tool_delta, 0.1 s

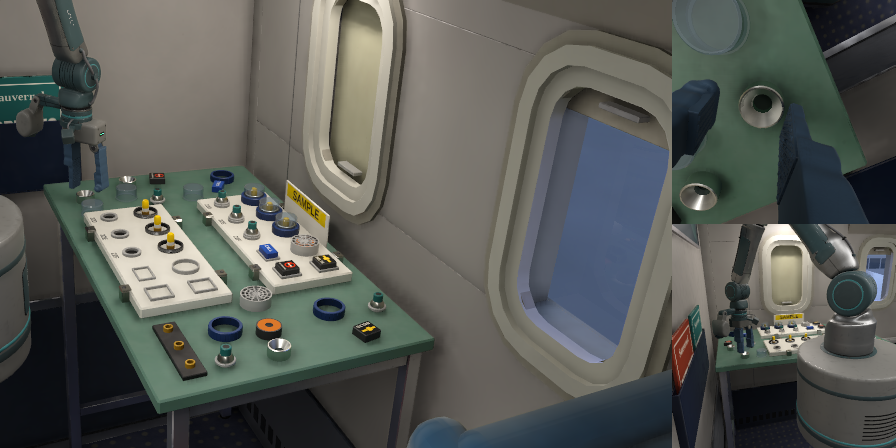R -511 712 1685, -3 100 0, -96 -3 27, 50. Base. Camera 755, 4 41 91, 100 -9 0

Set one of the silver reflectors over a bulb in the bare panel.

R500501503500499500500
